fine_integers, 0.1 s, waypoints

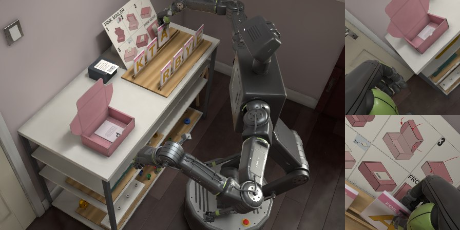R 424 -683 918, 0 2 -100, 88 -48 -1, 3, tips 16 36 124, 21 54 126, 4 53 125, -12 51 122, -27 50 109. L 441 375 1060, 0 0 -100, -76 65 0, 39, tips 15 -20 124, 21 -74 125, 4 -74 126, -12 -75 122, -27 -77 109. Base. Camera 393 1152 2221, -2 -67 -75, -100 -1 4
42432,-68288,91833,-26907,-15951,-103,266,1582,3593,12383,2050,5409,12554,400,5310,12450,-1214,5149,12158,-2734,5009,10864,44080,37548,106046,13172,-28476,21,3932,1527,-1976,12426,2090,-7393,12534,412,-7424,12563,-1235,-7526,12166,-2734,-7718,10920,0,0,0

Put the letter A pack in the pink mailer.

42085,-67552,92650,-26910,-16130,-74,10,1617,4592,12067,2012,4715,12307,413,5110,12365,-1194,5086,12110,-2727,4990,10855,44083,37570,106036,13210,-28456,117,3956,1539,-1943,12430,2086,-7344,12452,416,-7417,12567,-1240,-7653,12159,-2729,-7701,10920,-19,-16,2
